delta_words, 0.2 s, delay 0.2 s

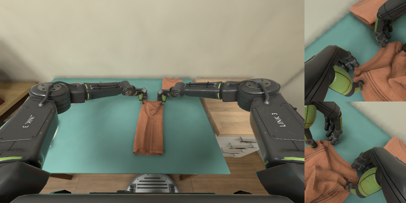R 60 552 495, -21 97 -7, -31 1 95, 34, tips 15 22 124, 21 71 125, 4 71 125, -13 72 121, -28 74 109. L -59 552 507, 21 97 -7, -31 -1 -95, 34, tips 15 -22 124, 21 -71 126, 4 -71 125, -13 -72 122, -28 -74 109. Base. Head 0 48. Camera 1370, 0 74 67, 100 0 0

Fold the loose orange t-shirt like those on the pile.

R down 2 near 2 close 11t500504500i500492500m500492500r500494500l500492500 L down 2 near 2 tipaway 0 close 14t500492501i500510500m500508500r500508500l500508500 B500500500 E501500
